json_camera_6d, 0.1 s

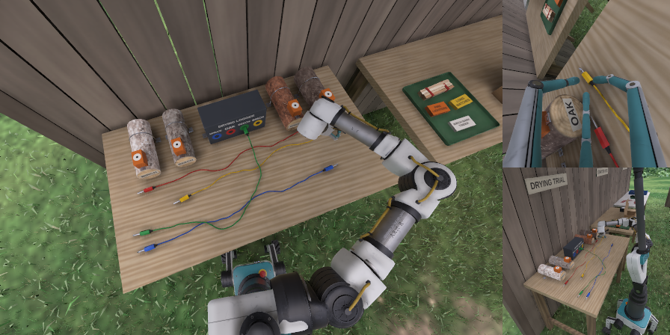R 392 -196 931, 64 -18 75, -52 62 59, 32, tips 0 -22 199, 20 11 200, -19 11 199. Base. Camera 848, 0 -36 -93
{"arm": {"position": [0.392, -0.196, 0.931], "rotation": [0.569, 0.766, -0.299, -0.520, 0.617, 0.590], "gripper": 0.032, "thumb": [0.000, -0.022, 0.199], "index": [0.020, 0.011, 0.200], "middle": [-0.019, 0.011, 0.199]}, "base": [0.000, 0.000, 0.000]}

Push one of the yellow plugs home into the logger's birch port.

{"arm": {"position": [0.412, -0.204, 0.948], "rotation": [0.564, 0.770, -0.298, -0.523, 0.612, 0.593], "gripper": 0.032, "thumb": [0.000, -0.022, 0.199], "index": [0.020, 0.011, 0.200], "middle": [-0.019, 0.011, 0.200]}, "base": [0.000, 0.000, -0.001]}
